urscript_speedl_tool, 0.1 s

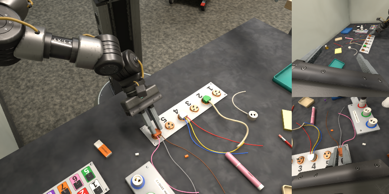R 12 581 352, 42 71 -56, -80 0 -60, 13. L 472 349 702, -23 29 -93, -84 43 34, 110. Base. Camera 625, -2 78 63, 100 3 0

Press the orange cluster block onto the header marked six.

speedl(in_tool([-0.030, -0.001, 0.046, 0.00, 0.00, 0.00]), a=5) # right
rq_move(224) # right
speedl(in_tool([0.000, 0.000, 0.000, 0.00, 0.00, 0.00]), a=5) # left
rq_move(0) # left
set_base([0.000, 0.000, 0.00])
